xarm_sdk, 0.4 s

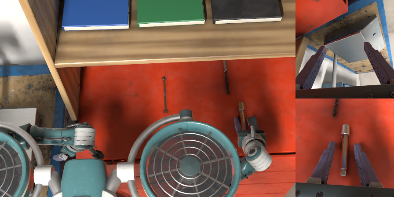R 410 -462 30, 81 0 -59, 0 -100 0, 39. L 331 128 70, 27 46 -85, -90 43 -5, 80. Camera -237 -190 1409, 48 3 -88, -3 -100 -5
right.set_servo_cartesian([410.4, -462.1, 30.2, -179.8, -54.2, 0.0])
right.set_gripper_position(418)
left.set_servo_cartesian([330.7, 128.2, 70.3, -176.5, 31.9, -113.8])
left.set_gripper_position(850)

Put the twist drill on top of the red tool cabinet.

right.set_servo_cartesian([473.3, -444.9, 67.7, -180.0, -51.2, -0.2])
right.set_gripper_position(380)
left.set_servo_cartesian([331.2, 127.9, 70.6, -176.5, 31.9, -113.8])
